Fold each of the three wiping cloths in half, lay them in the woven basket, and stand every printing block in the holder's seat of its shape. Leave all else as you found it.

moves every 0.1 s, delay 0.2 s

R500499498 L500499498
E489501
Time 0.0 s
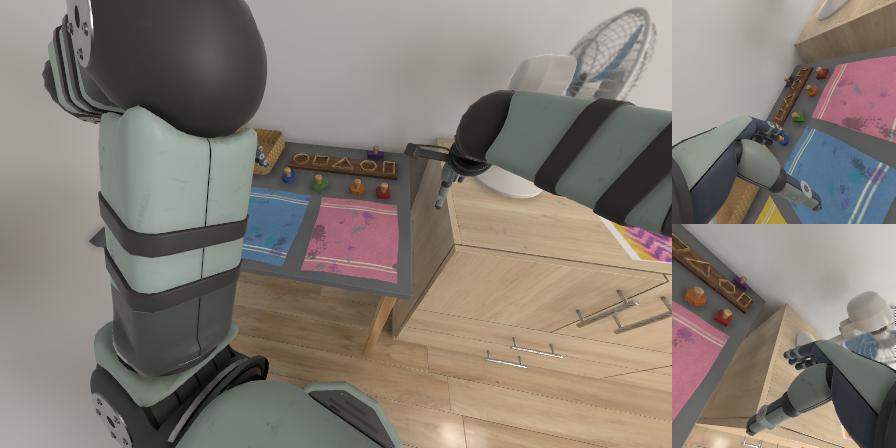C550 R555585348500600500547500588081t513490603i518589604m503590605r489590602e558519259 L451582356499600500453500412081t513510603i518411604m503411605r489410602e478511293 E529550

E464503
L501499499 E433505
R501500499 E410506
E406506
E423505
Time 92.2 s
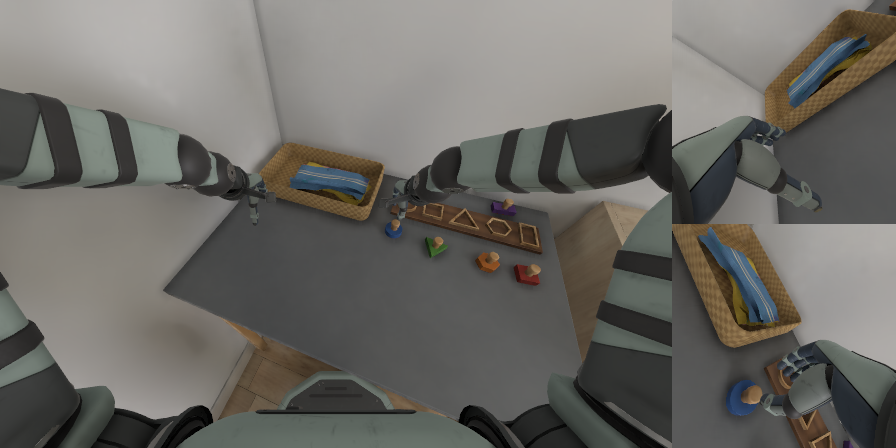C552 R540620359500600500499500600038t513515604i517565606m503565605r490565602e572525290 L452608352500600500500500400081t513511603i518415605m503410605r489410603e433513276 E500552

hold
hold
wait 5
R499506494501501500500
R498513490501501499500
R499517492
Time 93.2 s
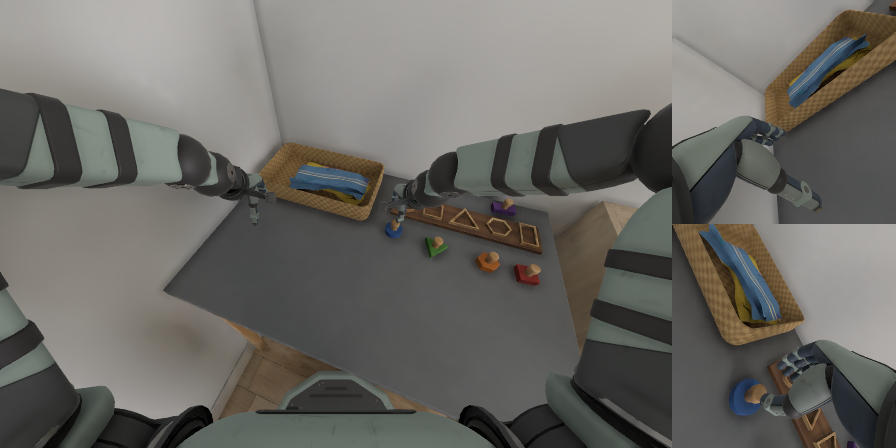C552 R540622358500600500499500600038t513515604i517565606m503565605r490565602e572526291 L452608352500600500500500400081t513511603i518415605m503410605r489410603e433513276 E500552

R500516496
R500509499
hold
hold
Rt500501500i500498500m500498500r500498500
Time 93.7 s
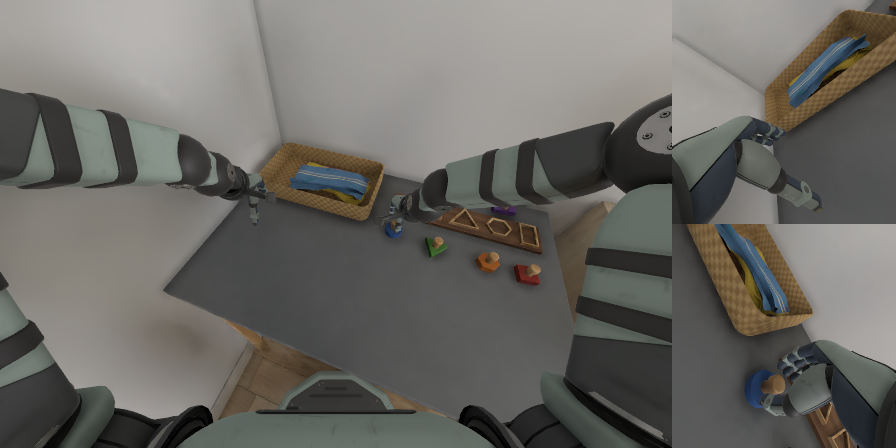C552 R539630356501600500500500600038t513515604i517565606m503565605r490565602e570529294 L452608352500600500500500400081t513511603i518415605m503410605r489410603e433513276 E500552

Rt500505500i500494500m500495500r500495500
Rr500495500
Ri500494500m500495500r500495500
Rt500503500i500494500m500495500r500494500
Rt500503500i500494500m500495500r500494500
Ri500494500m500495500r500494500
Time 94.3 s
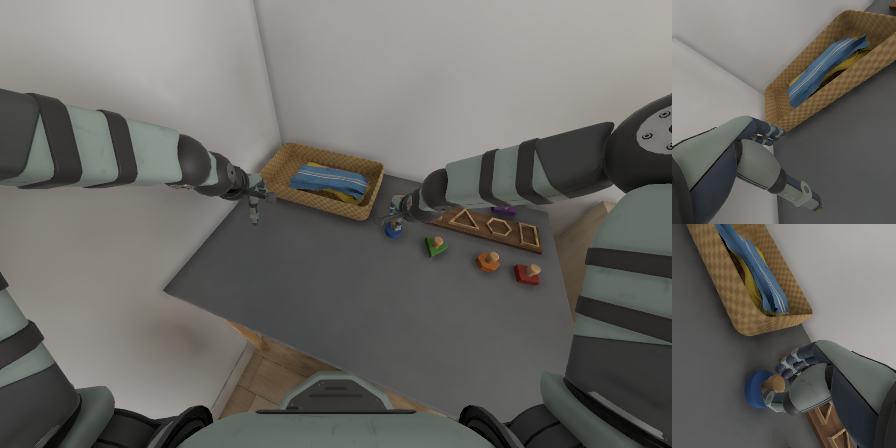C552 R539630356501600500500500600027t513519604i517558606m503559605r490560602e571529294 L452608352500600500500500400081t513511603i518415605m503410605r489410603e433513276 E500552

Rt500503500i500494500m500495500r500494500
Rt500504500i500494500m500495500r500494500
Rt500499500i500498499m500495500r500494500
Rm500495500r500494500
Rt500507498i500494498m500499499r500495500
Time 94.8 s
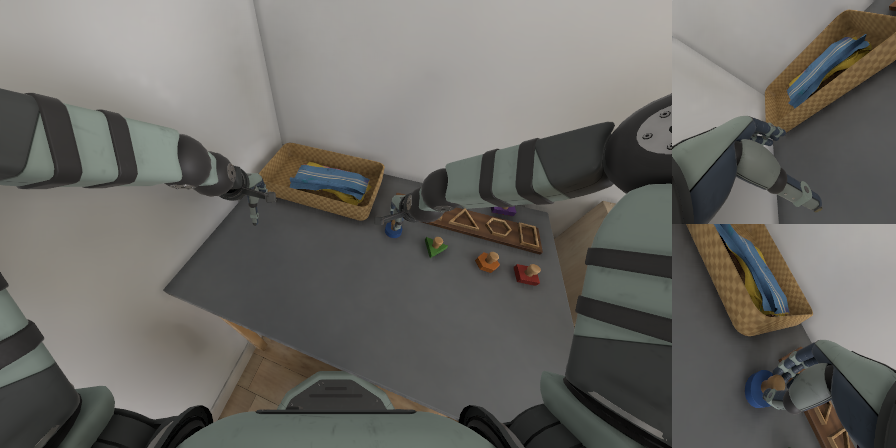C552 R539630356501600500500500600018t513521605i517551606m503552605r490550603e571529294 L452608352500600500500500400081t513511603i518415605m503410605r489410603e433513276 E500552

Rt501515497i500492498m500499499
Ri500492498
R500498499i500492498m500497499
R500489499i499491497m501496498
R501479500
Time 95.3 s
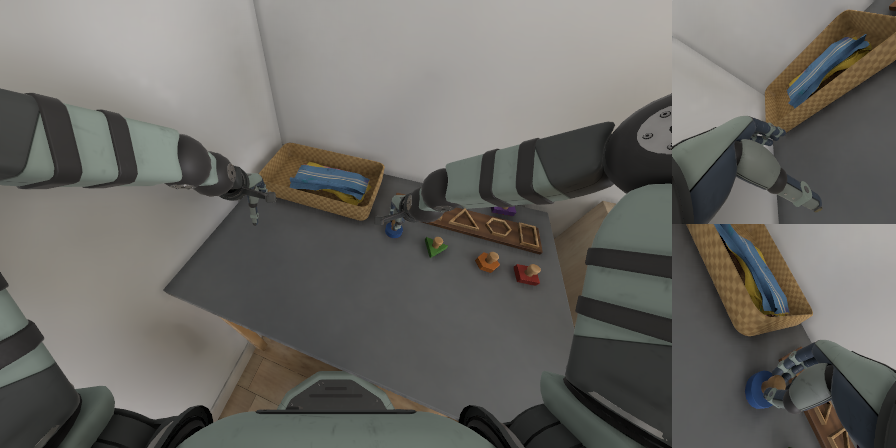C552 R539629356501600500500500600016t513523604i518550606m503552606r490545603e571529294 L452608352500600500500500400081t513511603i518415605m503410605r489410603e433513276 E500552

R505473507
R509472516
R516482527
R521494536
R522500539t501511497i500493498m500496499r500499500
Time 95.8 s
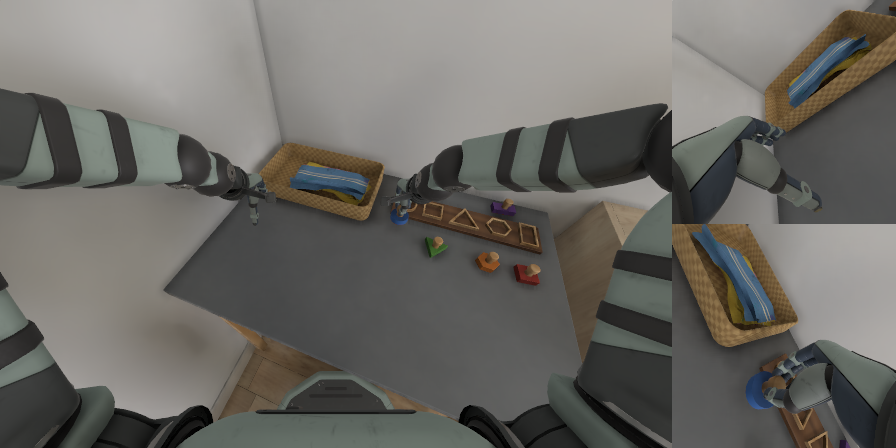C552 R542618362501600501500499600015t513523604i517549606m504552605r490545603e572525290 L452608352500600500500500400081t513511603i518415605m503410605r489410603e433513276 E500552

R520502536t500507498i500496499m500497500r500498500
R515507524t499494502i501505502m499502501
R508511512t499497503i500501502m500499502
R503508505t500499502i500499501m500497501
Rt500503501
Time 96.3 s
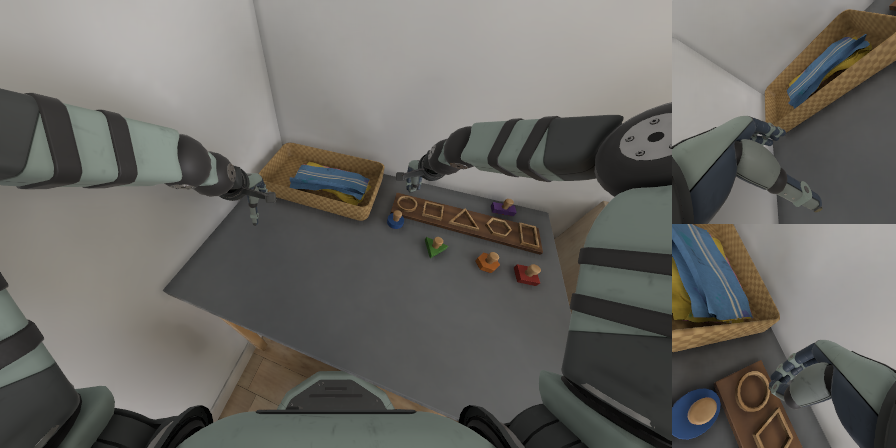C552 R552620379501600500499500600002t513531603i517544604m503548604r490543603e573533296 L452608352500600500500500400081t513511603i518415605m503410605r489410603e433513275 E500552

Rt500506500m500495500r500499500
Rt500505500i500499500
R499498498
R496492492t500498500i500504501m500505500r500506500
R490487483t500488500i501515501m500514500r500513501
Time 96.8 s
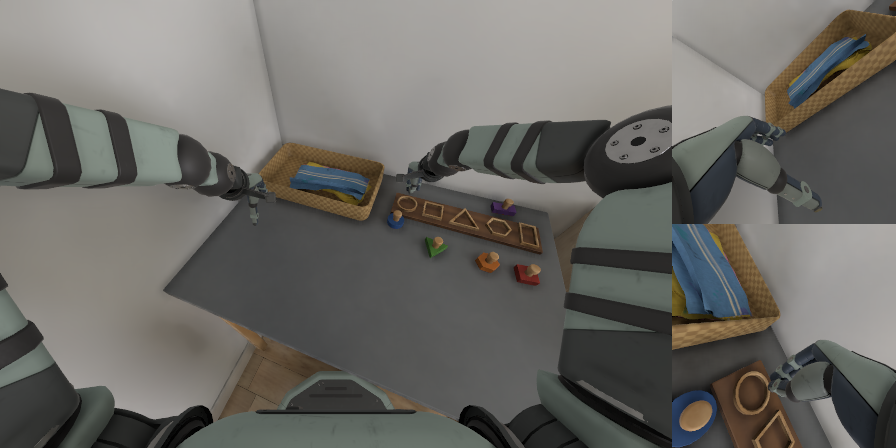C552 R552621380501600500500500600000t512534605i517543606m504543606r490542603e573535298 L452608352500600500500500400081t513511603i518415605m503410605r489410603e433513276 E500552

R482490471t500481500i501519500m500517500r500522501
R477498463500499500500t500483500i500518500m500517500r500516500
R481507470t500489499i500510499m500511500r500510499
R489513482r500505499
R495511492499500501500
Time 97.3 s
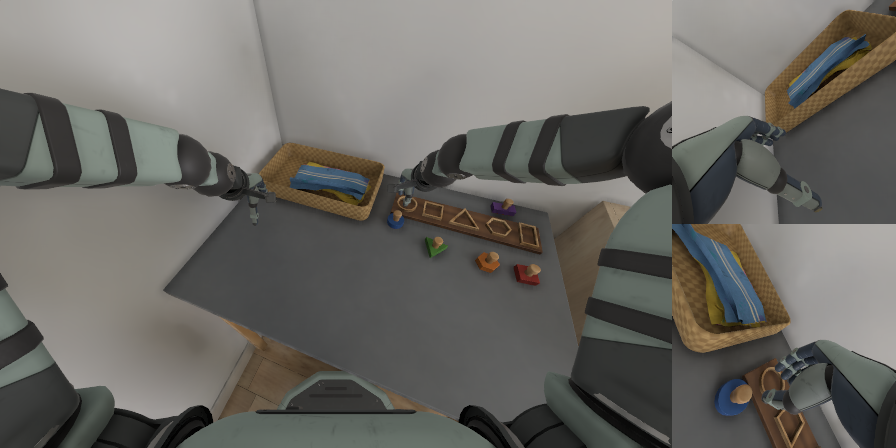C552 R544619367500600501499499600032t512517605i518562606m504561606r489562603e572528293 L452608352500600500500500400081t513511603i518415605m503410605r489410603e433513276 E500552

R499504497
hold
hold
hold
hold
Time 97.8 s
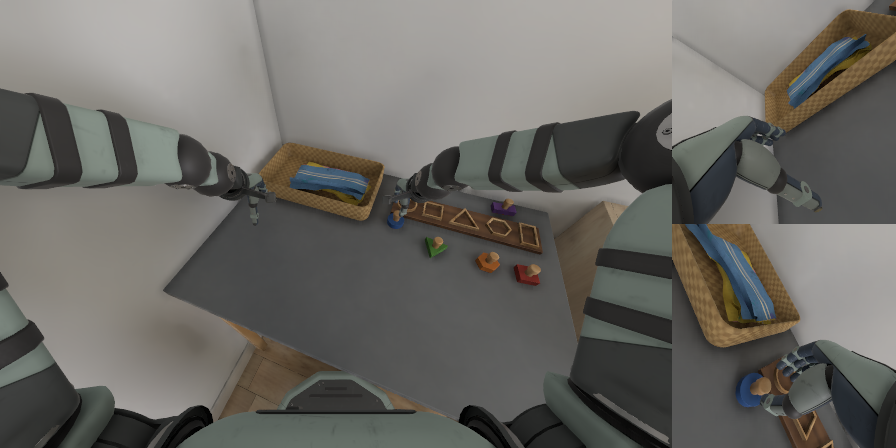C552 R542622364500600500499500600037t512514604i518564605m504564606r489565603e572528293 L452608352500600500500500400081t513511603i518415605m503410605r489410603e433513276 E500552

hold
R500507500
R499515500
R499517500500500499500
R499514500
R500507499
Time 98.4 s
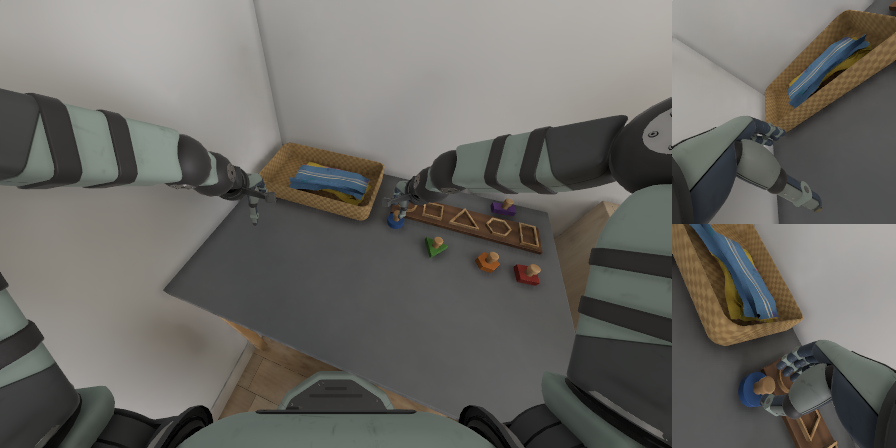C552 R542626364500600500499500600037t512514604i518564605m504564606r489565603e571530294 L452608352500600500500500400081t513511603i518415605m503410605r489410603e433513276 E500552

R500501499
hold
Rt500502501i500498500m500498500r500498500
Rt500505501i500494500m500494500r500494500
Rt500505500
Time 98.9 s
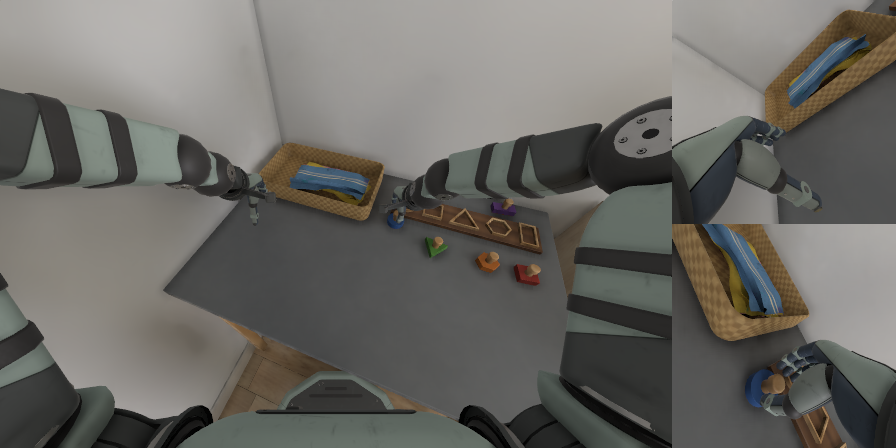C552 R542630364500600500499500600037t512514604i518564605m504564606r489565603e570532296 L452608352500600500500500400081t513511603i518415605m503410605r489410603e433513276 E500552

Rt500506500i500494500m500494500r500494500
Rt500506500i500494500m500494500r500494500
Rt500505500i500494500m500494500r500494500
Rt500505500i500494500m500494500r500494500
Rt500505500i500494500m500494500r500494500
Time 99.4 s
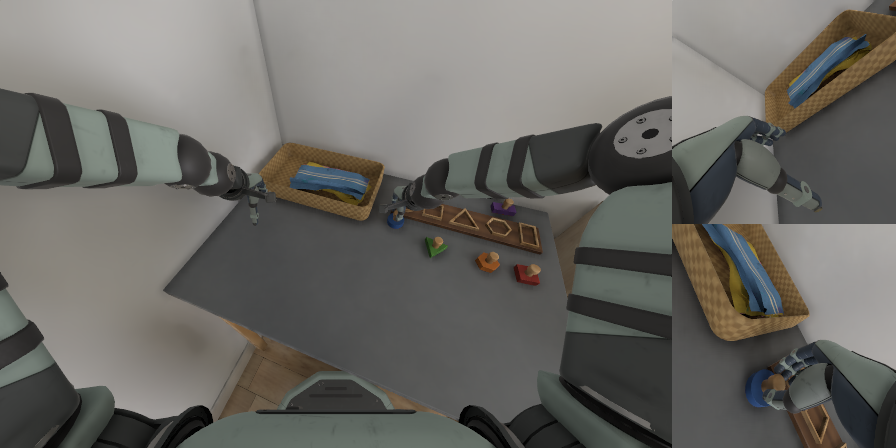C552 R542630364500600500499500600022t513522605i518555606m504556606r489557603e570532296 L452608352500600500500500400081t513511603i518415605m503410605r489410603e433513276 E500552

Rt500504499i499498499m500498499r500493500
Rt501511497i499495498m500498498
Rt502518494i499492497m500496497
Rt502519494i500491497
R500498499t501512496i500493497
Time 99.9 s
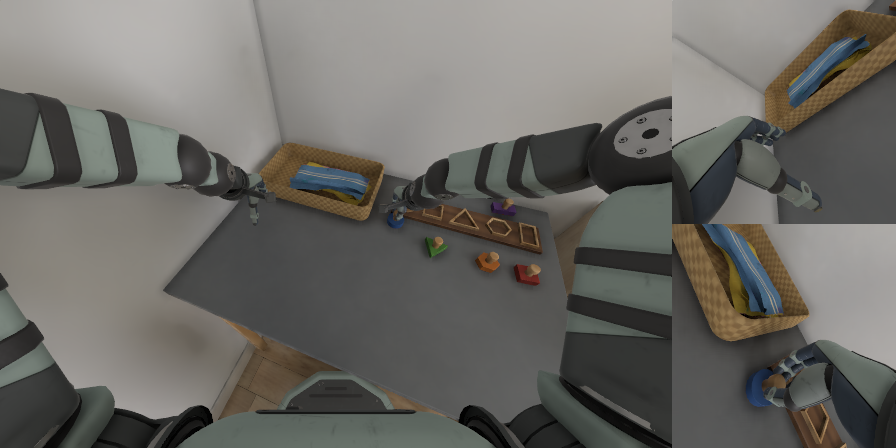C552 R542630364500600500499500600017t513524605i518553605m503553606r489548603e570532296 L452608352500600500500500400081t513511603i518415605m503410605r489410603e433513276 E500552

R500488499t500511497
R501477500t500510497i499493498
R506471508
R512473518
R519484528
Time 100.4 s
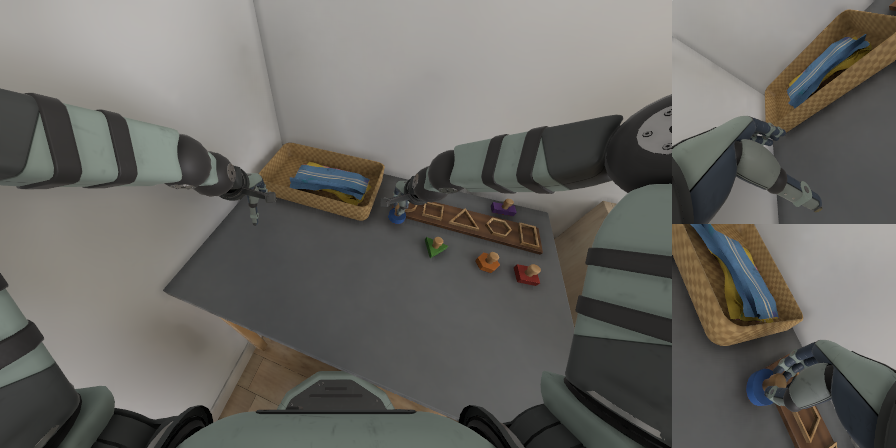C552 R542623365500600500499500600016t513525604i518552605m503554605r489547603e571529294 L452608352500600500500500400081t513511603i518415605m503410605r489410603e433513276 E500552

R522497533
R517507525
R510512514
R504508505
hold
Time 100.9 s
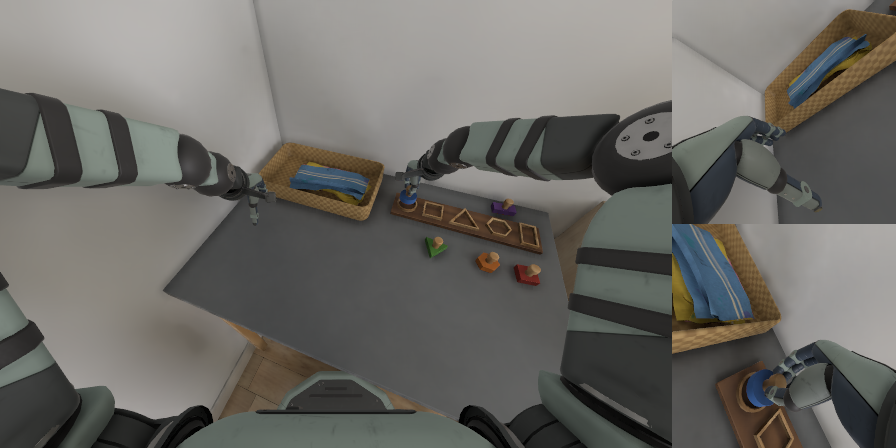C552 R551620379501600499499501600016t512525604i518552605m503554605r489547603e572532296 L452608352500600500500500400081t513511603i518415605m503410605r489410603e433513275 E500552

hold
R500499499
hold
hold
hold
R500502497502500501500
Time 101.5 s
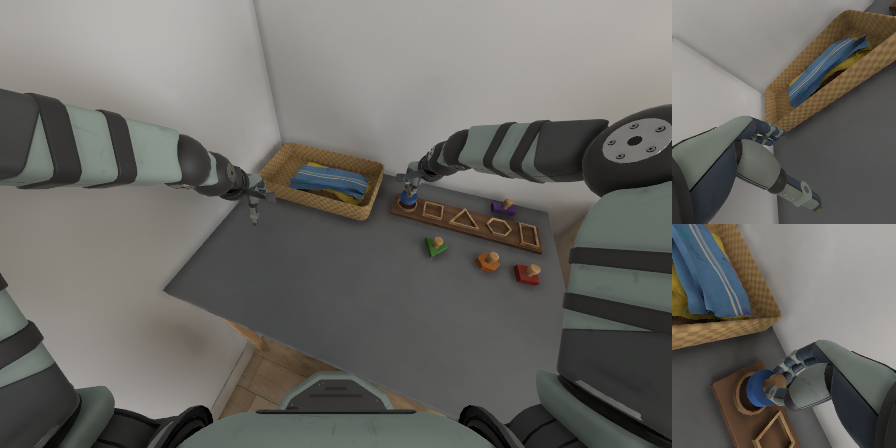C552 R552621380501600500499500600016t512525604i518552605m503554605r489547603e572535298 L452608352500600500500500400081t513511603i518415605m503410605r489410603e433513275 E500552

R501504495504500501500
R501503496
R500502498
R500503499
R500505499
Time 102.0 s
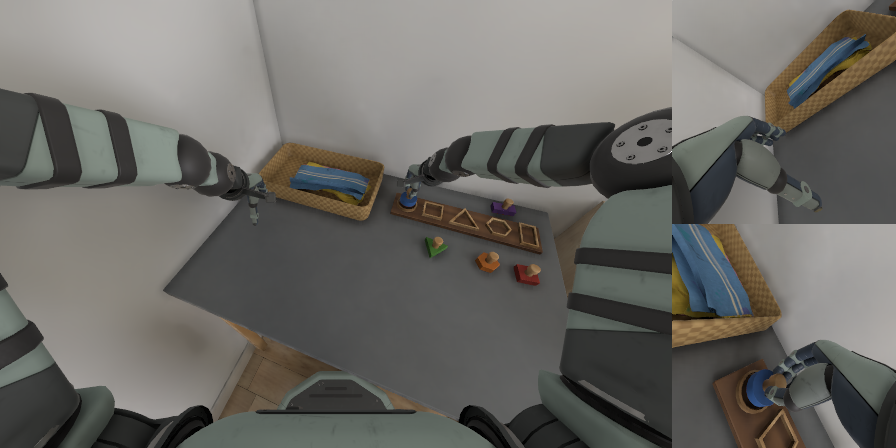C552 R552623379500600503499497600016t512525604i518552605m503554605r489547603e574535297 L452608352500600500500500400081t513511603i518415605m503410605r489410603e433513276 E500552

R500506499
R500506499
R500504499
hold
R500500499
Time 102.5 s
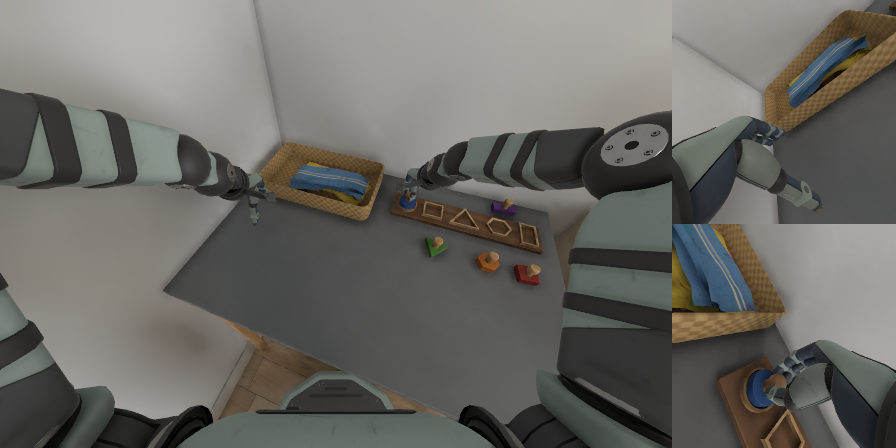C552 R552626379500600503499497600016t512525604i518552605m503554605r489547603e574536298 L452608352500600500500500400081t513511603i518415605m503410605r489410603e433513276 E500552

hold
hold
Rt500508498i500495499m501496499
Rt500503500i500498500m500499500
Rt500499500i500501500m500501500
Rr500501500
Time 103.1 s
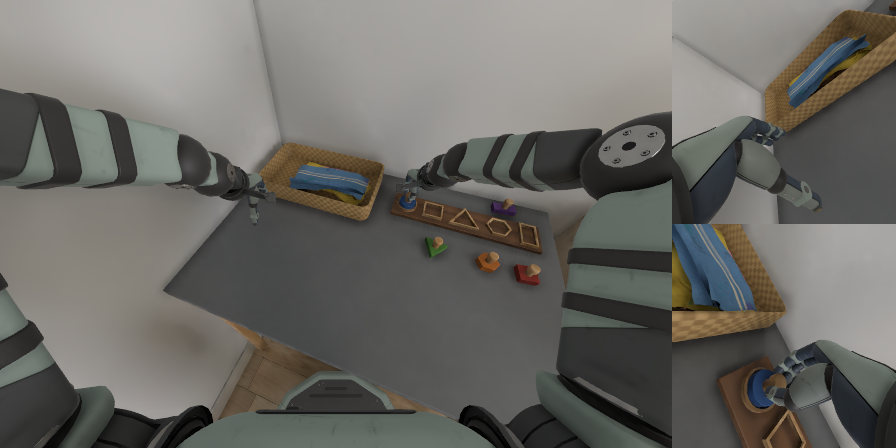C552 R552627379500600503499497600016t512525604i518552605m503554605r489547603e574537299 L452608352500600500500500400081t513511603i518415605m503410605r489410603e433513276 E500552

Rt500499500r500502500
Rt500499500i500501500m500501500
Rt500497500i500503500m500503500r500504500
Rt500493500i500508500m500507500r500508500
Rt500495500i500507500m500505500r500511500
Rr500509500
Ri500501500r500506500
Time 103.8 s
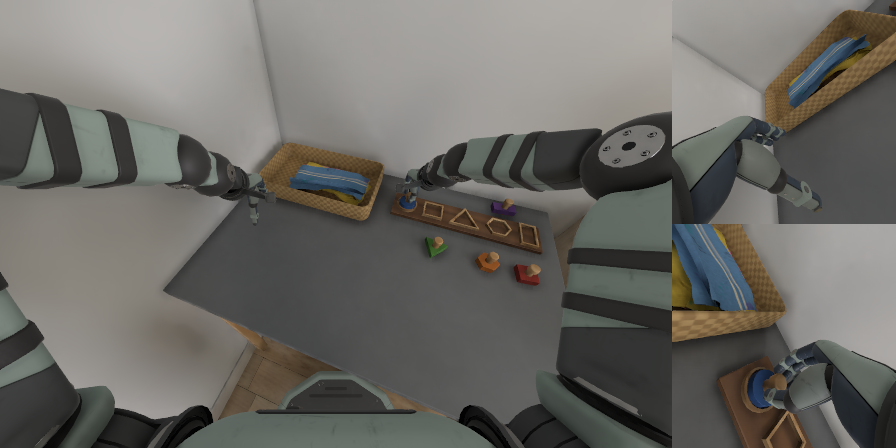C552 R552627379500600503499497600025t512520605i518557606m503558606r489552603e574537299 L452608352500600500500500400081t513511603i518415605m503410605r489410603e433513276 E500552

hold
R499497499
R499489499t501497500i499503500m500504500r500504500
R500481497
R503479487500497500500
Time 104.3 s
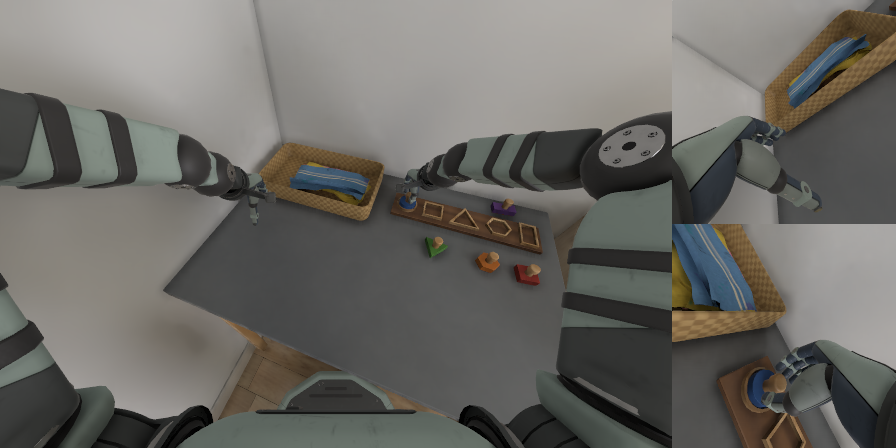C552 R552626379500600503499497600031t512517605i518561606m503561606r489561603e574536298 L452608352500600500500500400081t513511603i518415605m503410605r489410603e433513276 E500552

R507482476500492500500e521486481
R511489465499488500500t500499500
R514496457499486500500
R514500455499485500500
R513500454499485500500
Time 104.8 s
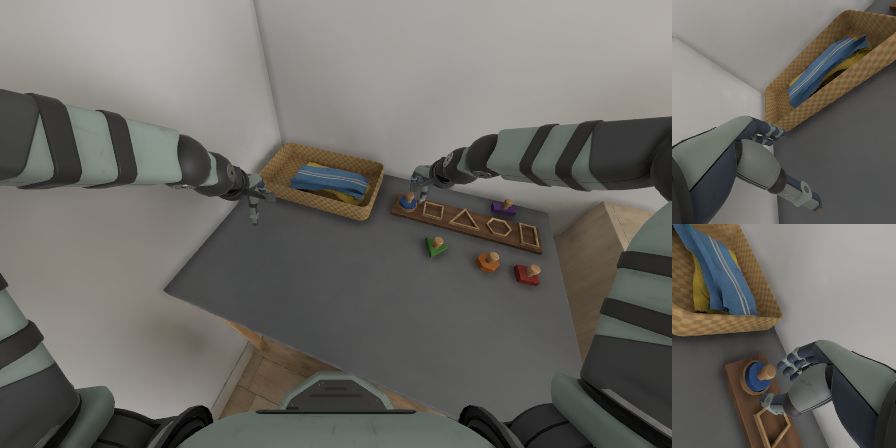C552 R555618370499600503488497599037t513514605i517564606m503565606r489565603e582529289 L452608352500600500500500400081t513511603i518415605m503410605r489410603e433513276 E500552

R512501456499485500500
R511503460499486500500
R508509471499490499500
R505513483499495499500
R502509493499498500500
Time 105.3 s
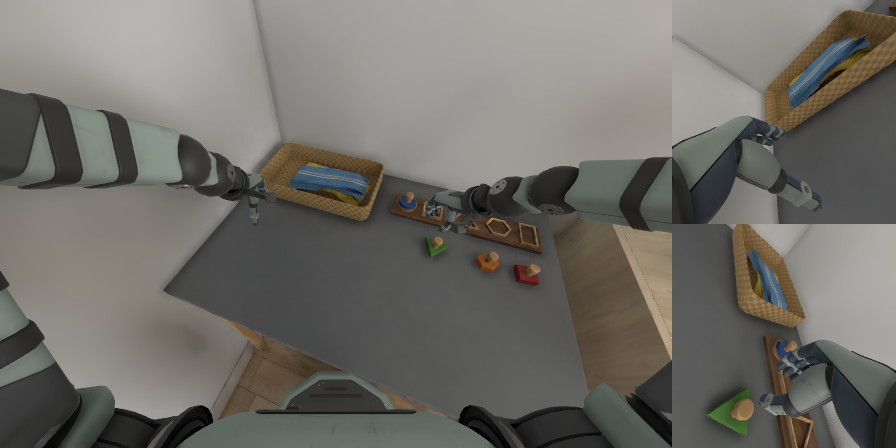C552 R563619346499600501461498592038t513514605i517564606m503565606r489565603e598527272 L452608352500600500500500400081t513511603i518415605m503410605r489410603e433513276 E500552

hold
hold
hold
hold
hold
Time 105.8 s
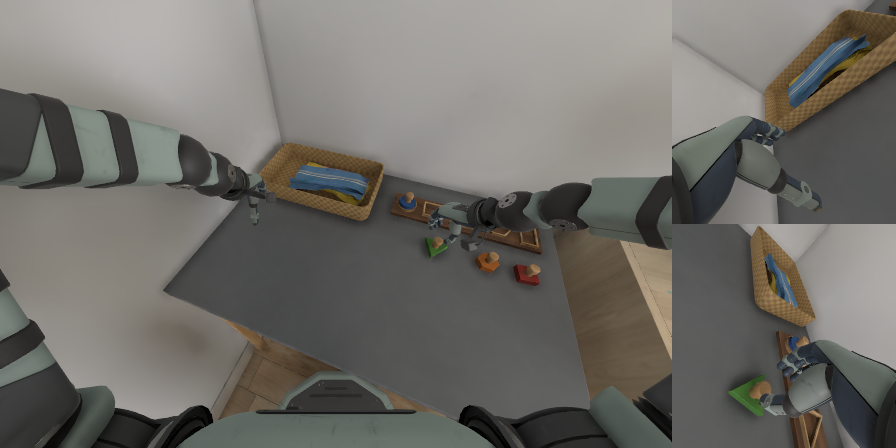C552 R565622342499600500457500590038t513514605i517564606m503565606r489565603e601529271 L452608352500600500500500400081t513511603i518415605m503410605r489410603e433513276 E500552

R501508498
R501515497
R501516498
R500514498e503510508
R500508499500500499500e502507505
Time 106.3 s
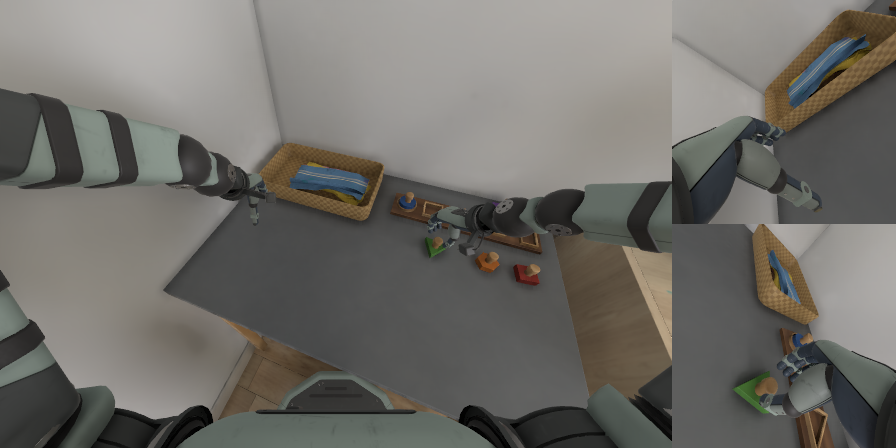C552 R565627341500600500457500590038t513514605i517564606m503565606r489565603e602530272 L452608352500600500500500400081t513511603i518415605m503410605r489410603e433513276 E500552

hold
R499499499
Rt500502500i500497500m500497500r500497500
Rt500506500i500494500m500494500r500494500
Ri500494500
Rt500505500i500493500m500494500r500494500
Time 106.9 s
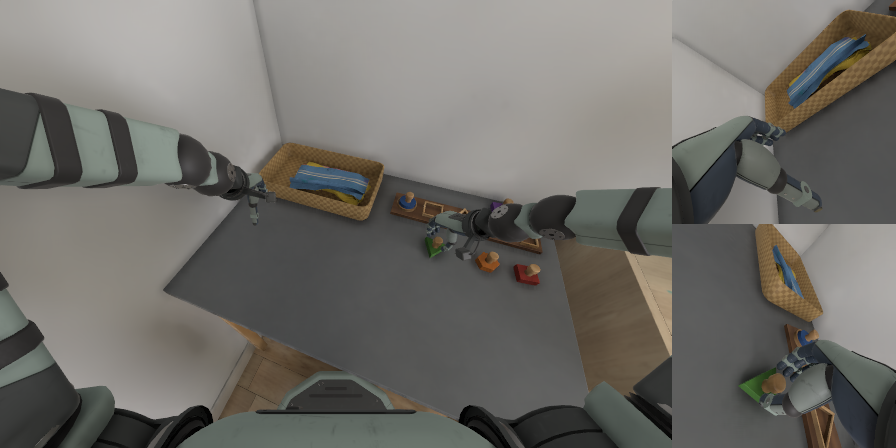C552 R565630341500600500457500590037t513514605i517564606m503564606r489564603e602533274 L452608352500600500500500400081t513511603i518415605m503410605r489410603e433513276 E500552

Rt500505500i500493500m500494500r500494500
Rt500505500i500493500m500494500r500494500
Rt500505500i500493500m500494500r500494499
Rt500500499i500498499m500494499r500494499
Rm500494499r500494500
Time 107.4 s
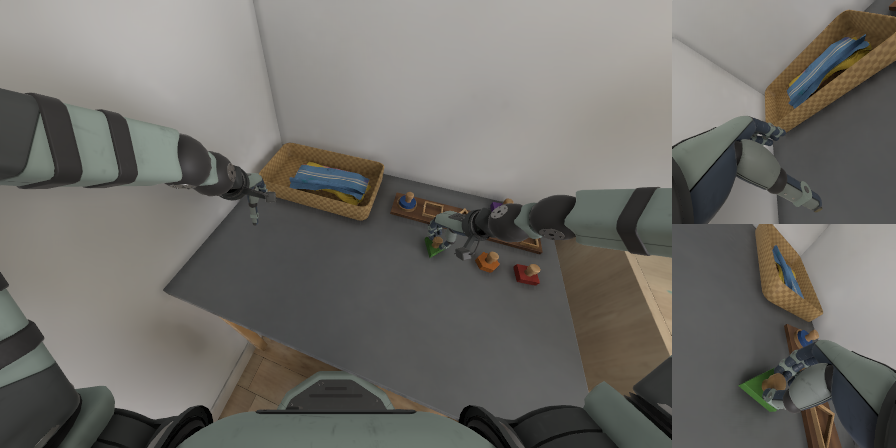C552 R565630341500600500457500590020t513522605i517554606m503555606r489555603e602533274 L452608352500600500500500400081t513511603i518415605m503410605r489410603e433513276 E500552

Rt500506498i500495498m501498499r500494500
Rt501514497i500492498r500495500
Rt501517496i500491498m501499499
R499497499m500497499
R499486499i499490497m500496498
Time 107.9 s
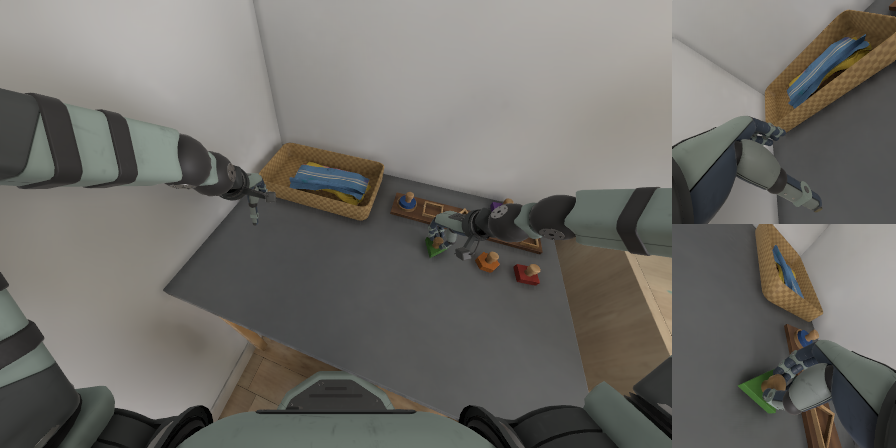C552 R565630341500600500457500590017t513522604i517551605m503551606r489546602e602533274 L452608352500600500500500400081t513511603i518415605m503410605r489410603e433513276 E500552

R501474500500501500500m500495498
R506471504500506500500
R512475509500512500500i500489496
R516486513500515500500t501515496
R518495516500517500500
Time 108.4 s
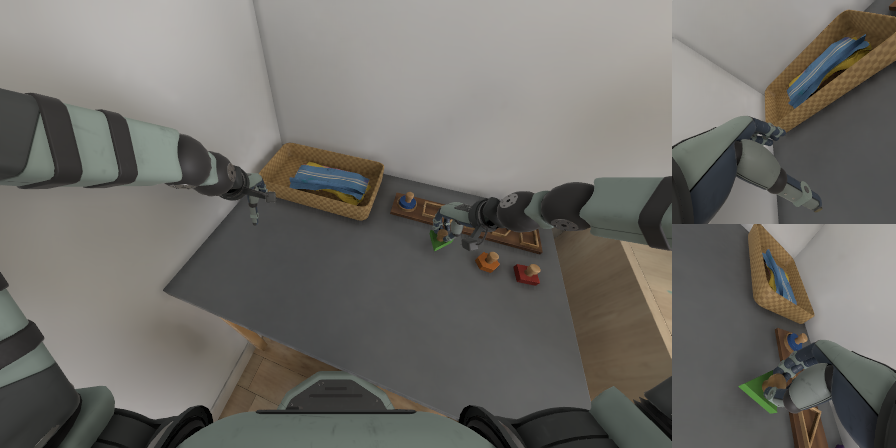C552 R566621342500600500460500592016t513523604i517551606m503552606r489545602e601528270 L452608352500600500500500400081t513511603i518415605m503410605r489410603e433513276 E500552

R520499517500518500500
R520500516500518500500t502516496m500495498
R519499515500518500500
R519499515500518499500t502517495i498489496
R520499516500518499500
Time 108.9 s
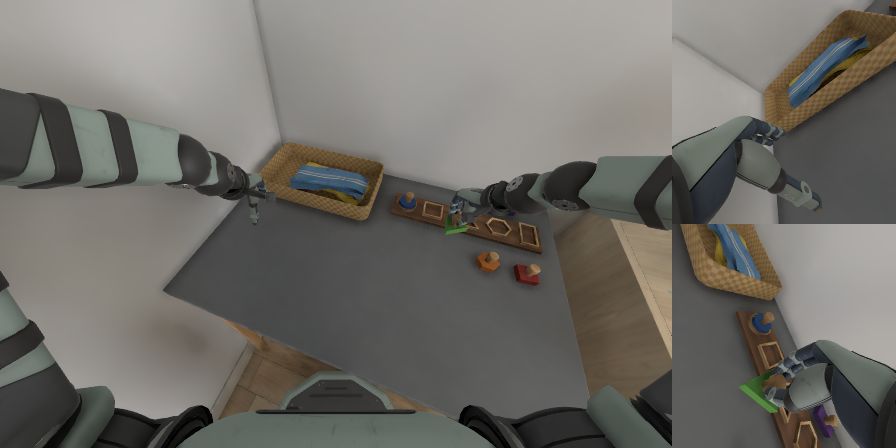C552 R577618351500600500492500600015t513523604i519551606m503552606r489545602e598526272 L452608352500600500500500400081t513511603i518415605m503410605r489410603e433513276 E500552

R520499516500518500500t503517495i499488496m501494498
R519499515500518500500
R518501514501518499500
R514507511501513499500t502518494
R508512506500508500500
